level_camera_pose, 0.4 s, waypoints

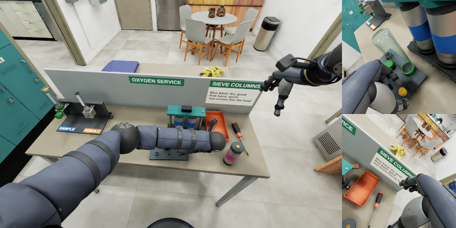R 325 314 350, 0 100 0, 8 0 100, 96, tips 15 -12 123, 21 106 124, 4 106 125, -13 107 122, -28 104 102. L 72 632 338, 4 99 10, 94 0 -35, 18, tips 15 -23 125, 15 -70 125, 7 -43 74, -10 -40 66, -21 -39 59. Base. Camera 1516, 0 74 67, 100 0 0
R581578337500600500508500600096t500500500i500500500m500500500r500500500l500500500 L518658334504599510594500465018t500500500i500500500m500500500r500500500l500500500 B500500500

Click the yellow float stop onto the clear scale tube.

L518659334504599510594500465017t500497500i500502500
